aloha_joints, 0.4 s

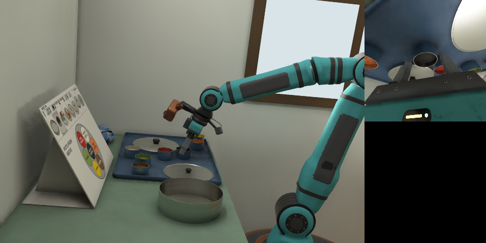R joints 7 -20 132 0 46 0, 507 -54 42, 37 -4 -93, 12 99 0, 71. Camera 515 1439 511, 1 -97 -24, -99 -3 10
[0.121, -0.349, 2.305, 0.002, 0.800, -0.004, 0.65]

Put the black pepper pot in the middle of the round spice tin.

[0.121, -0.344, 2.315, 0.002, 0.785, -0.003, 0.65]
